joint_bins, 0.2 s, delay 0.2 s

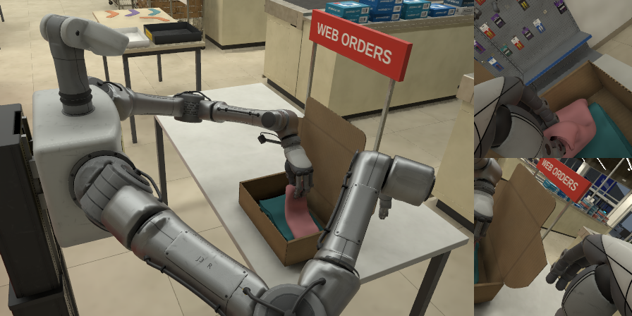R joints 45 73 -24 107 94 -58 -8, 673 -328 1121, 18 19 -97, 67 70 26, 46, tips 14 20 134, 25 82 135, 6 82 135, -11 82 131. L joints 60 36 -53 92 92 -61 -34, 656 6 929, 0 -13 -99, -2 99 -13, 5, tips 17 -43 133, 24 -65 135, 6 -64 135, -11 -59 131. Torso joints 738. Base. Camera 41 -874 1696, 35 78 -52, 92 -40 3

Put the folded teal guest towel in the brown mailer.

128 128 128 128 128 128 128 114 128 128 128 128 128 128 128 128 128 128 128 128 119 133 130 124 131 128 114 1 128 128 128 128 128 128 128 128 128 128 128 128 128 128 128 128
